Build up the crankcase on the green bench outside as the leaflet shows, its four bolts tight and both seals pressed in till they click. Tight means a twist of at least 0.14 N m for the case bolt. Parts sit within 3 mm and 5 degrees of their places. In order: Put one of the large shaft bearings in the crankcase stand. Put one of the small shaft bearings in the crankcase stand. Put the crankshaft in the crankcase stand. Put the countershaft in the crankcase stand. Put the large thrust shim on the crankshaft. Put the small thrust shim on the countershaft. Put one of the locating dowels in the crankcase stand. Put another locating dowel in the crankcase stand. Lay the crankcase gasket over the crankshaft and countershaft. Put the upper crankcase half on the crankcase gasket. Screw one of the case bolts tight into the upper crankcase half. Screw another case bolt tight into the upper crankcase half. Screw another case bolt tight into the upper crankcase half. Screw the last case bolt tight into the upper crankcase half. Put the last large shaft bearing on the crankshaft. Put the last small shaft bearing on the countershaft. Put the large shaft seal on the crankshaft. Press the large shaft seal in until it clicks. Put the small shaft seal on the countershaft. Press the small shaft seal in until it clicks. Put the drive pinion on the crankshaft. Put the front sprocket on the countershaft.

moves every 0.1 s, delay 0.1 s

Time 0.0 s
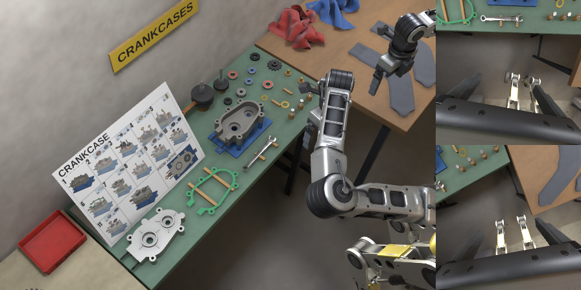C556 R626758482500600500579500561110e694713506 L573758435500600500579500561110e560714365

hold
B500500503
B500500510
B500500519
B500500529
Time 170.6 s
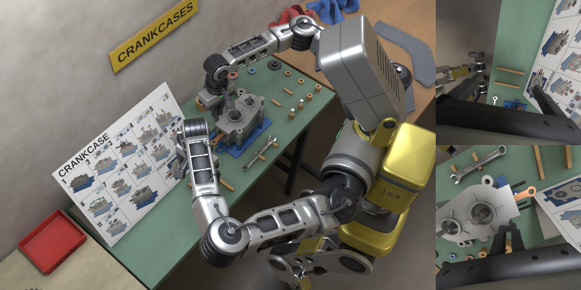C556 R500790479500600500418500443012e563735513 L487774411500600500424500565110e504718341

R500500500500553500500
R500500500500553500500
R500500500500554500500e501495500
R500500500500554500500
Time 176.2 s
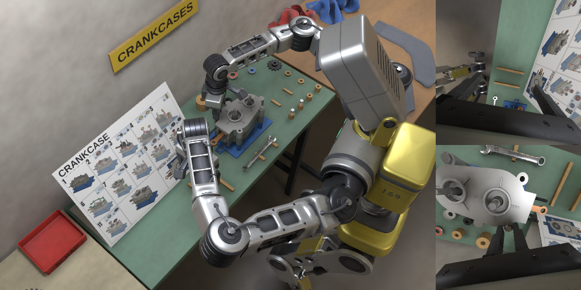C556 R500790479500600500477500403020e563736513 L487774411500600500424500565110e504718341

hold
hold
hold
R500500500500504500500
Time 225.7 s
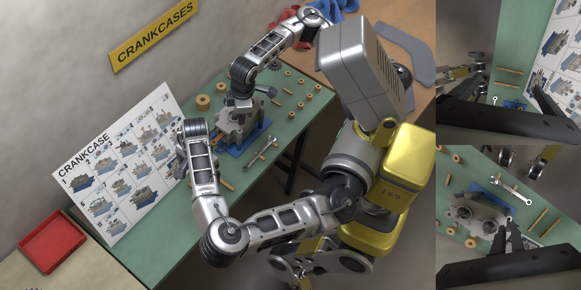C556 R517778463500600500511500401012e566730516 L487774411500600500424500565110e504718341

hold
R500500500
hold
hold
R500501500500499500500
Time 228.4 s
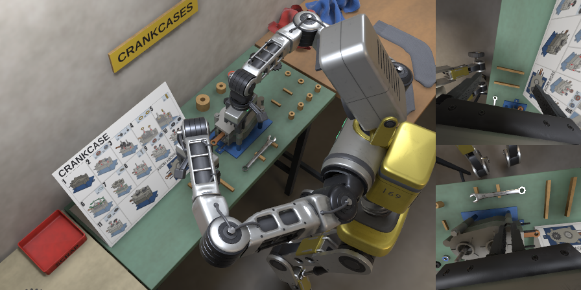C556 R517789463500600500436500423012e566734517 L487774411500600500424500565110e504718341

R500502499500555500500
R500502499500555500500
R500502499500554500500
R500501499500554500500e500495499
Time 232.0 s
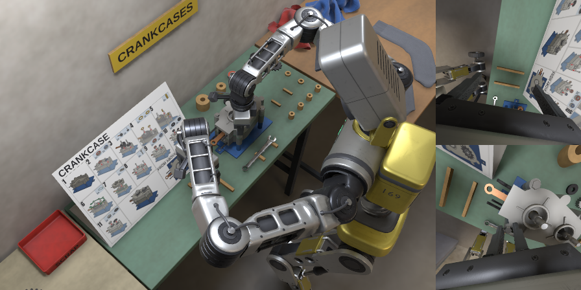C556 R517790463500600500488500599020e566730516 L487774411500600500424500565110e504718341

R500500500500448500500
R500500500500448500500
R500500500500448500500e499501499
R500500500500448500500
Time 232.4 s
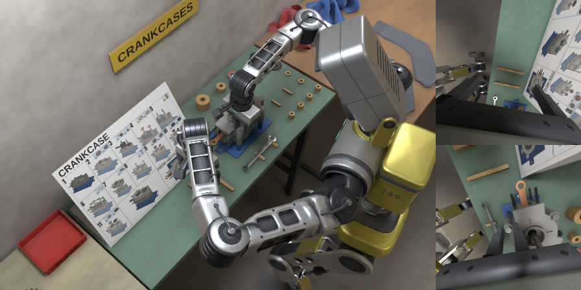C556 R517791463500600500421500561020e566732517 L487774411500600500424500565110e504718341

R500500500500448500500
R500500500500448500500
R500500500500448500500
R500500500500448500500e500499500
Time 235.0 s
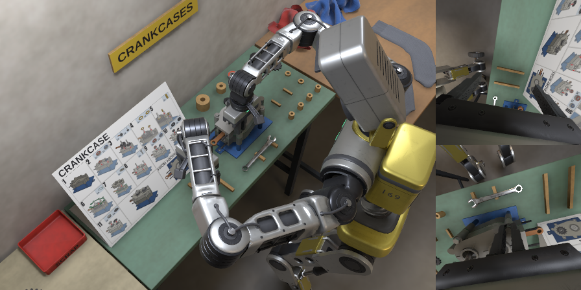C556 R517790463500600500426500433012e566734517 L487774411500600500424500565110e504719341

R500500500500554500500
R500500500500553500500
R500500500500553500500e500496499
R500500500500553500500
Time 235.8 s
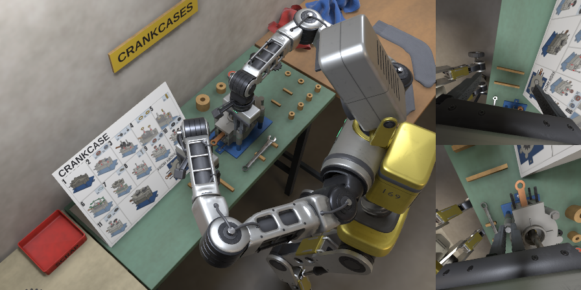C556 R518791463500600500436500576012e566731516 L487774411500600500424500565110e504718341

R500500500500553500500e500494499
R500500500500553500500
R500500500500553500500
R500500500500553500500e500494498
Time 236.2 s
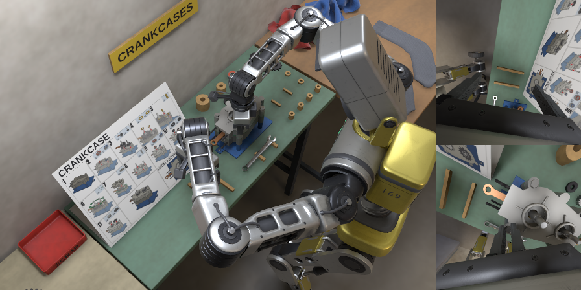C556 R518791463500600500511500599012e566729516 L487774411500600500424500565110e504718341

R500500500500554500500
R500500500500554500500
R500500500500553500500
R500499500500553500500e501492499
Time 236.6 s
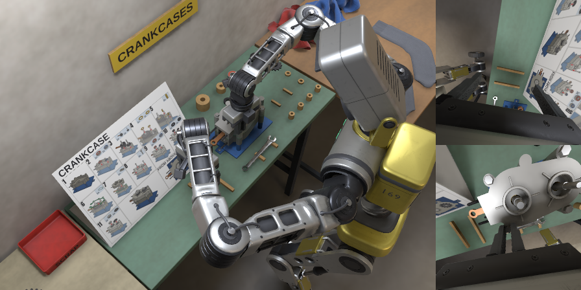C556 R518791463500600500579500561012e566727516 L487774411500600500424500565110e504718341

R500499500500553500500
R500499500500553500500
R500499500500550500510
R500499500500531500508
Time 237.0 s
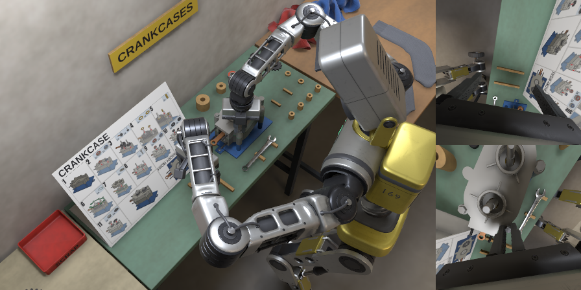C556 R517791463500600500599500485012e566725515 L487774411500600500424500565110e504718341

R500500500500507500500
R500500500500479500500e500500500
R500500500500458500500
R500500500500449500500
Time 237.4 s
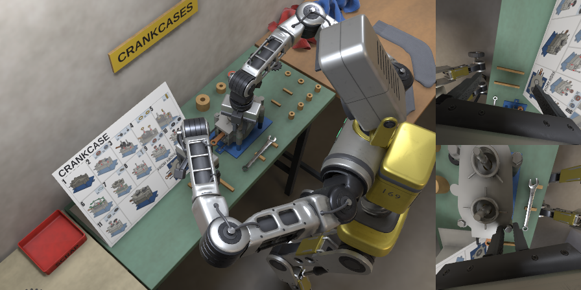C556 R517790463500600500596500472020e566724515 L487774411500600500424500565110e504718341

R500501500500447500500e500504501
R500500500500446500500
R500499500500446500500
R500500500500447500500
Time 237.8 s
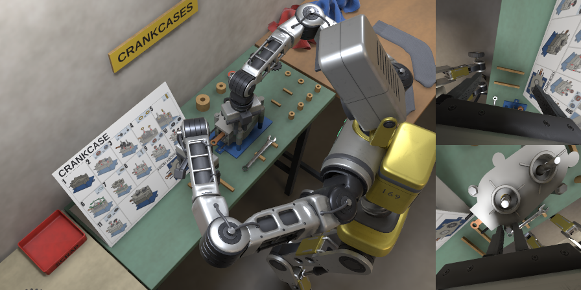C556 R517790463500600500587500548020e566726515 L487774411500600500424500565110e504718341

R500501500500447500500e500504501
R500500500500447500500
R500500500500447500500
R500500500500447500500e500504501
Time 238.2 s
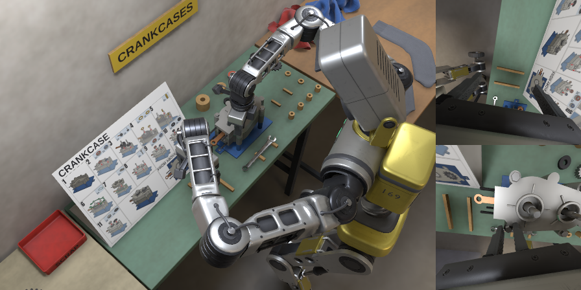C556 R517790463500600500526500597020e566729516 L487774411500600500424500565110e504718341

R500500500500446500500
R500500500500446500500
R500501500500447500500e499504500
R500500500500447500500
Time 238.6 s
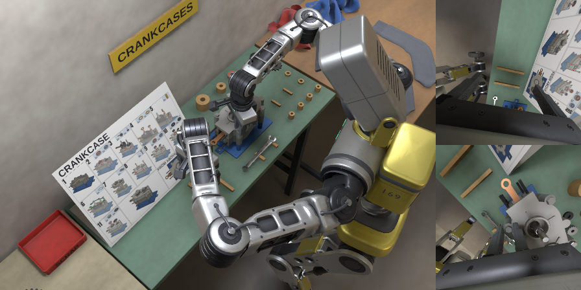C556 R517790463500600500448500585020e566731516 L487774411500600500424500565110e504718341

R500500500500447500500
R500500500500447500500e500502500
R500500500500447500500
R500500500500446500500
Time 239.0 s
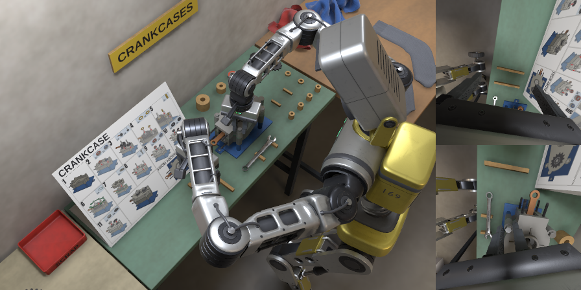C556 R517791463500600500402500522020e566733517 L487774411500600500424500565110e504718341

R500500500500446500500e500500500
R500500500500447501500
R500500500500447501500
R500500500500447500500
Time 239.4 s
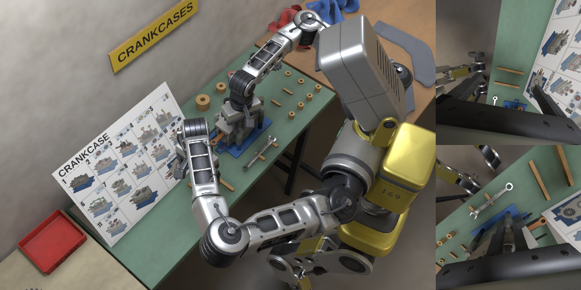C556 R517790463500600500417500445020e566733517 L487774411500600500424500565110e504718341

R500500500500447500500
R500500500500447500500e500500500
R500500500500450500500
R499500500500469500500
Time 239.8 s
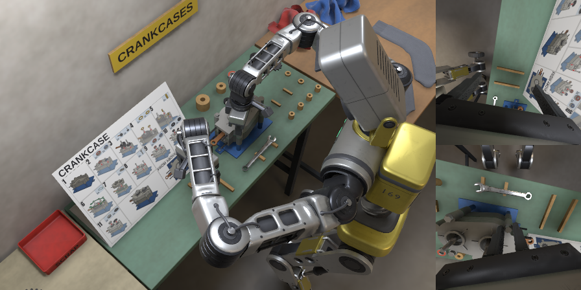C556 R518790463500600500482500402020e566735517 L487774411500600500424500565110e504718341

R500500500500489500500
hold
R500500500500500500487
hold
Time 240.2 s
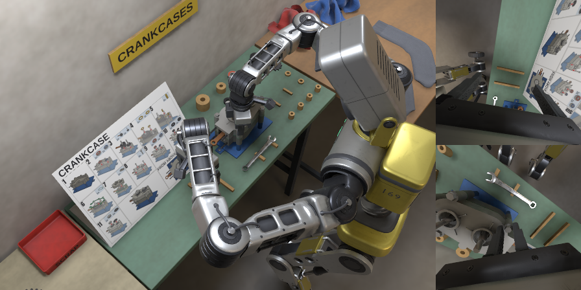C556 R517790463500600500510500401020e566735517 L487774411500600500424500565110e504718341

hold
hold
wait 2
R500500500500523500500
R500500500500545500500
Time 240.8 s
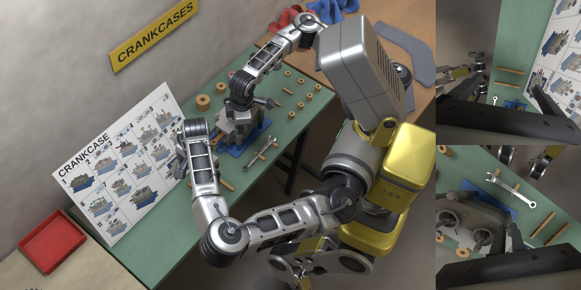C556 R517790463500600500510500400013e566735517 L487774411500600500424500565110e504718341

R500500500500552500500e500494499
R500500500500553500500
R500500500501553500500
R500500500500553500500
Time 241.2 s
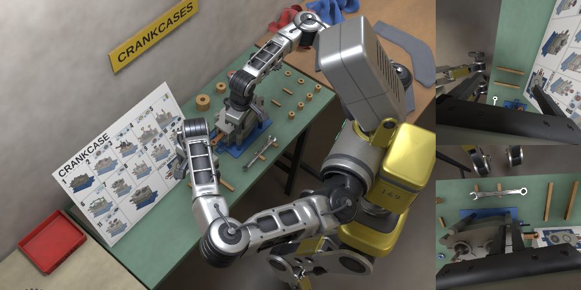C556 R517790463500600500441500419013e566734517 L487774411500600500424500565110e504719341

R500500500500554500500
R500500500500554500500e500496500
R500500500500553500500
R500500500500553500500
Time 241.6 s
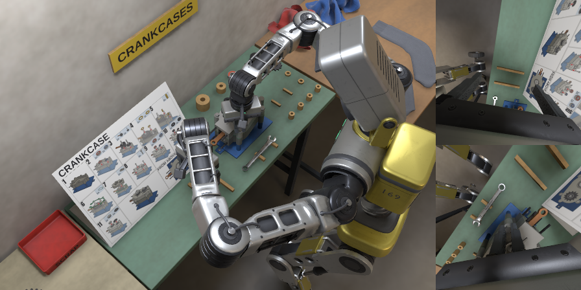C556 R517790463500600500401500487012e566733517 L487774411500600500424500565110e504718341

R500500500500553500500e500495499
R500500500500553500500
R500500500500553500500
R500500500500554500500e500495499
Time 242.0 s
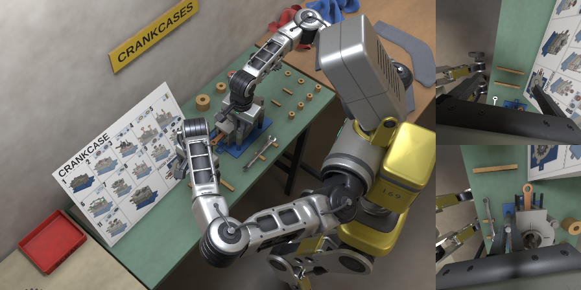C556 R518791463500600500422500562012e566731517 L487774411500600500424500565110e504718341

R500500500500554500500
R500500500500553500500
R499500500500553500500e500496499
R499499500500553500500
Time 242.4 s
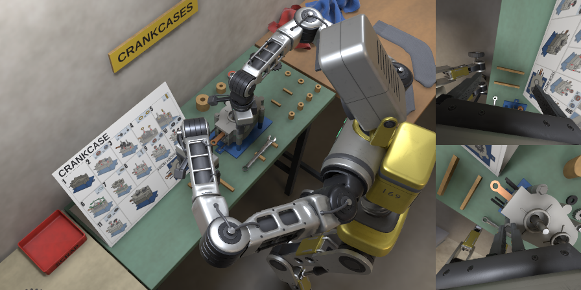C556 R518791463500600500491500600012e566730516 L487774411500600500424500565110e504718341

R499499500500553500500
R500499500500554500500e501492499
R500499500500554500500
R500499500500553500500
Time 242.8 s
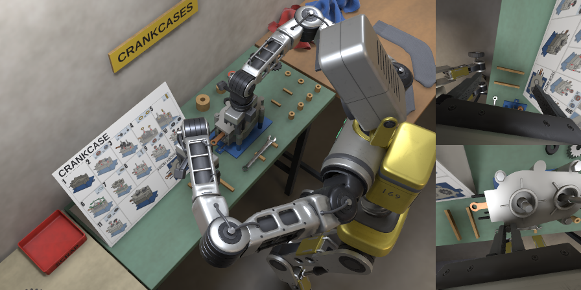C556 R518791463500600500566500576012e566728516 L487774411500600500424500565110e504718341

R500499500500553500500
R500499500500553500500e500493498
R500499500500553500500
R500499500500550500510
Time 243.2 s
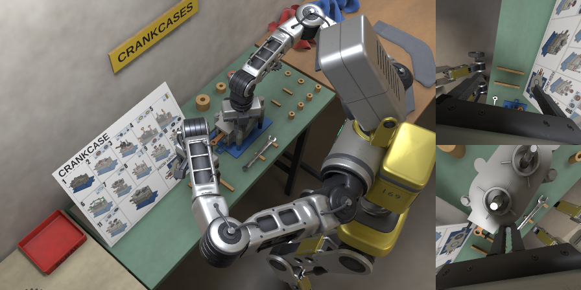C556 R517791463500600500600500505012e566726515 L487774411500600500424500565110e504718341

R500499500500531500508
R500499500500511500500
hold
R500500500500496500500
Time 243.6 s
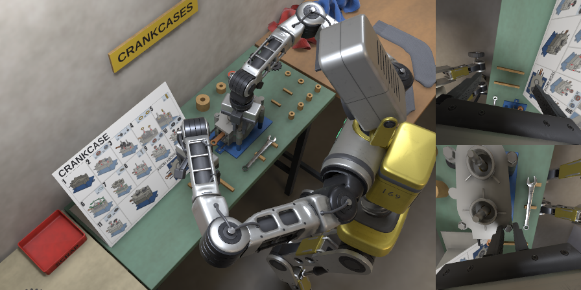C556 R517790463500600500591500459020e567724515 L487774411500600500424500565110e504718341

R500500500500477500500e500500500
R500500500500458500500
R500500500500449500500
R500501500500447500500e500504501
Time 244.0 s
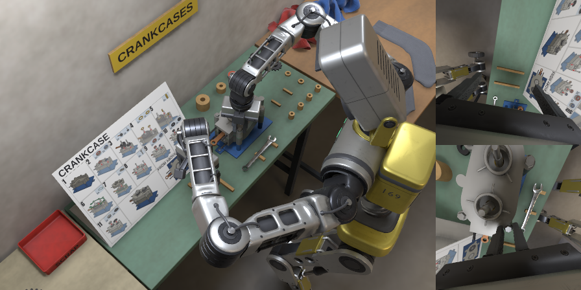C556 R517790463500600500600500490020e566725515 L487774411500600500424500565110e504718341

R500501500500446500500
R500500500500446500500
R500500500500447500500
R500500500500447500500e500504501
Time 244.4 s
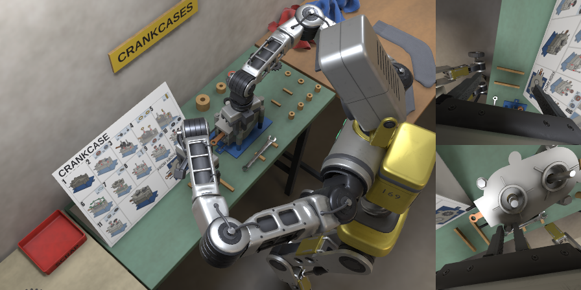C556 R517790463500600500576500565020e566727516 L487774411500600500424500565110e504718341

R500500500500447500500
R500500500500447500500
R500500500500447500500e500503501
R500500500500447500500
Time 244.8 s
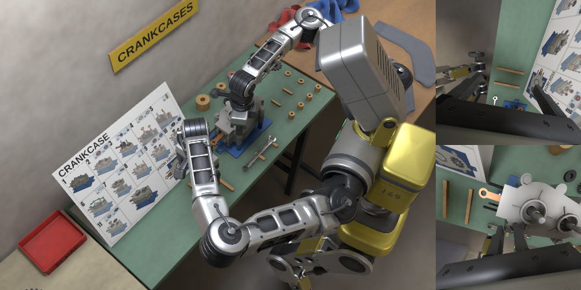C556 R517790463500600500506500600020e566730516 L487774411500600500424500565110e504718341

R500500500500446500500
R500500500500446500500
R500500500500447500500e500501500
R500500500500447500500
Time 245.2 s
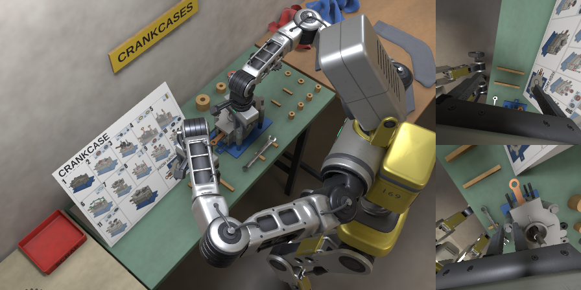C556 R517790463500600500432500573020e566732516 L487774411500600500424500565110e504718341

R500500500500447500500
R500500500500447500500
R500500500500446500500e500500500
R500500500500446500500
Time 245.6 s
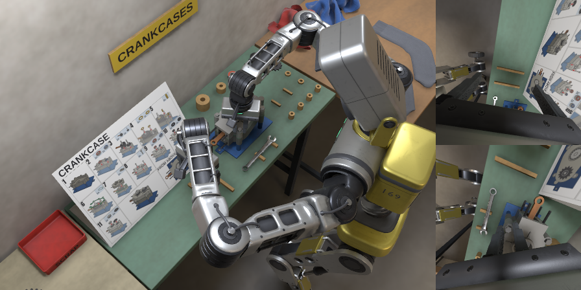C556 R517790463500600500400500502020e566733516 L487774411500600500424500565110e504718341

R500500500500447500500
R500500500500447500500
R500500500500447500500e501501501
R500500500500447500500
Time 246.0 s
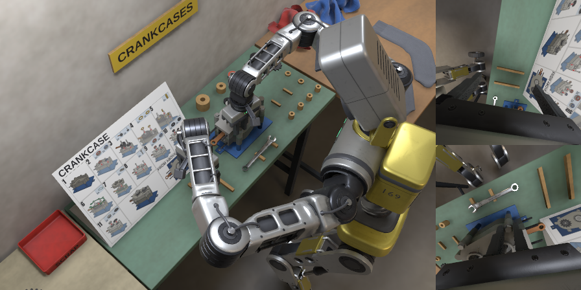C556 R517790463500600500429500429020e566734516 L487774411500600500424500565110e504718341

R500500500500447500500
R500500500500450500500
R500500500500469500500e500499500
R500500500500489500500
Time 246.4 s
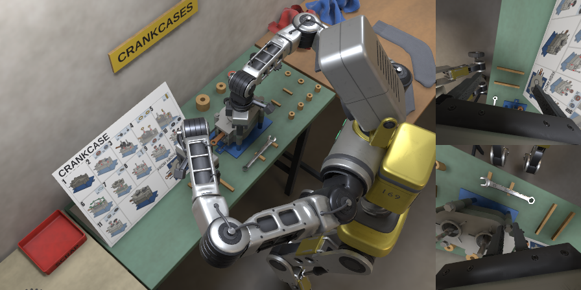C556 R517790463500600500500500400020e566736517 L487774411500600500424500565110e504719341

hold
R500500500500500500487
hold
R500500500
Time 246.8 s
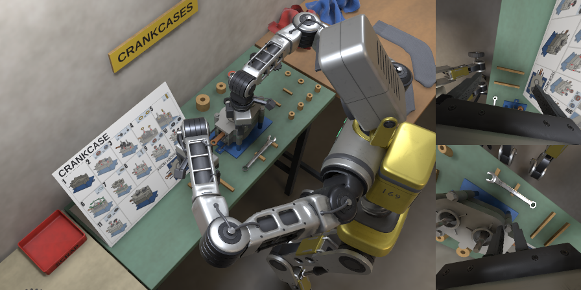C556 R517790463500600500510500401015e566735517 L487774411500600500424500565110e504718341

hold
hold
hold
R500500500499523500500
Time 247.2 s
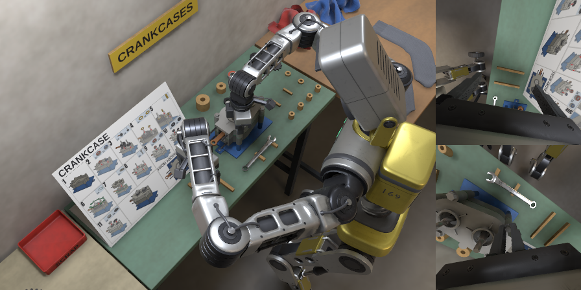C556 R517790463500600501510500401012e566735517 L487774411500600500424500565110e504718341

R500500500500545500500
R500500500500552500500e500498500
R500500500500553500500
R500500500500553500500e500494499
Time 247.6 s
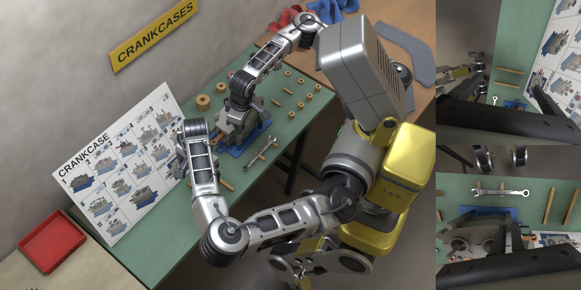C556 R517790463500600500449500414012e566735517 L487774411500600500424500565110e504718341

R500500500500553500500
R500500500500554500500
R500500500500554500500
R500500500500553500500
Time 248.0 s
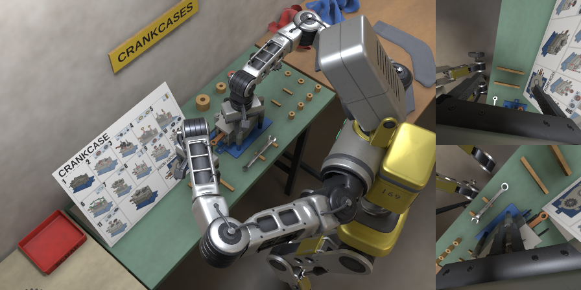C556 R517791463500600500403500477012e566733517 L487774411500600500424500565110e504718341

R500500500500553500500e500494499
R500500500500553500500
R500500500500553500500
R500500500500553500500
